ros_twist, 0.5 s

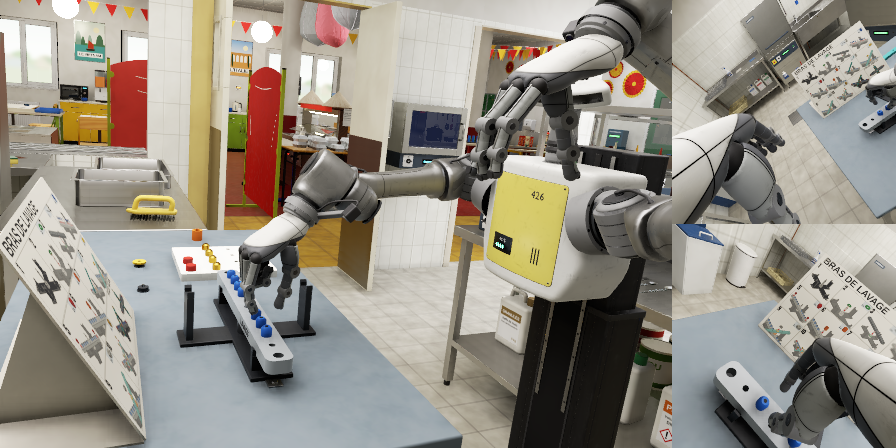R 730 114 107, 0 0 -100, 97 25 0, 17, tips 15 28 134, 16 75 136, 7 48 75, -11 45 67. L 539 439 386, 0 0 -100, -100 0 0, 104, tips 9 10 133, 25 -112 135, 7 -113 135, -11 -113 131. Base. Camera 964 911 440, -39 -89 -23, -92 38 9

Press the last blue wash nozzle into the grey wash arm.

right_twist: {linear: {x: -0.039, y: -0.202, z: 0.073}, angular: {x: 0.00, y: 0.00, z: -0.05}}
right_gripper: {position: 0.016}
right_thumb: {thumb_x: 0.000, thumb_y: 0.000, thumb_z: 0.000}
right_index: {index_x: 0.000, index_y: 0.000, index_z: 0.000}
right_middle: {middle_x: 0.001, middle_y: -0.001, middle_z: 0.006}
right_ring: {ring_x: 0.000, ring_y: -0.003, ring_z: 0.004}
left_twist: {linear: {x: 0.000, y: -0.001, z: 0.000}, angular: {x: 0.00, y: 0.00, z: 0.00}}
left_gripper: {position: 0.104}
left_thumb: {thumb_x: 0.000, thumb_y: 0.000, thumb_z: 0.000}
left_index: {index_x: 0.000, index_y: 0.000, index_z: 0.000}
left_middle: {middle_x: 0.000, middle_y: 0.000, middle_z: 0.000}
left_ring: {ring_x: 0.000, ring_y: 0.000, ring_z: 0.000}
cmd_vel: {linear: {x: 0.000, y: 0.000}, angular: {z: 0.000}}
